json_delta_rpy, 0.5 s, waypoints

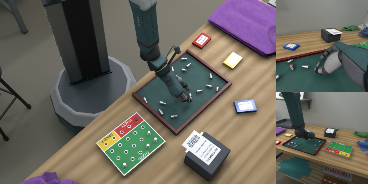R 602 287 36, 18 62 -77, 96 -28 0, 21, tips 16 22 124, 15 73 125, 7 44 74. Camera 1164 -145 1133, -50 19 -84, 38 93 -1

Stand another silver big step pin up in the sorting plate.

{"arm": {"position": {"x": -1.0, "y": 1.5, "z": 3.3}, "rotation": {"roll": -9.6, "pitch": -4.5, "yaw": 8.7}, "grip": 0.14, "thumb": {"thumb_x": -0.9, "thumb_y": 4.9, "thumb_z": 0.0}, "index": {"index_x": -0.9, "index_y": -7.2, "index_z": 0.1}, "middle": {"middle_x": -1.0, "middle_y": 0.0, "middle_z": 1.0}}}
